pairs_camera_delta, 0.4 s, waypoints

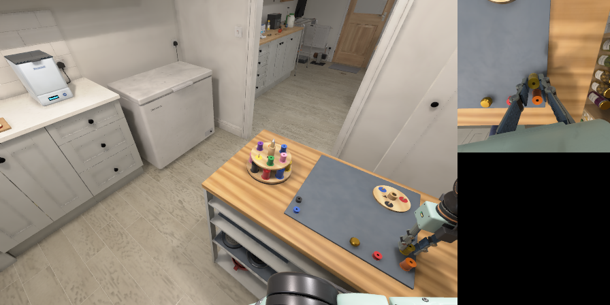R 584 301 646, 0 76 65, 92 26 -31, 25. Base. Camera 1582, 0 -76 -65

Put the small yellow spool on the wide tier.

position x=-103 y=-90 z=+38 rotation rx=+0.0 ry=+0.1 rz=+0.0 grip=-5 | base forward=+0 left=+0 turn_left=+0.0
